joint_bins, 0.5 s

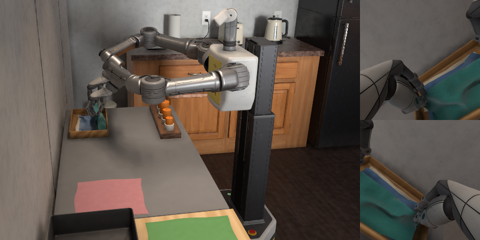R joints 83 64 -84 92 -115 53 -122, 707 -234 96, 3 0 -100, 100 0 3, 0, tips 18 47 135, 26 58 136, 5 52 135, -11 51 131. L joints 83 28 -68 81 -134 78 -108, 710 -47 103, 10 0 -100, -100 0 -10, 0, tips 17 -43 134, 24 -57 133, 5 -53 130, -11 -73 132. Torso joints 641. Base. Camera 728 1896 853, -21 -90 -38, -98 21 3

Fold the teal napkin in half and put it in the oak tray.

128 128 127 128 133 131 125 0 128 128 128 128 128 128 128 128 128 128 128 128 127 126 127 123 127 125 126 0 128 128 128 128 128 128 128 128 128 128 128 128 128 128 128 128
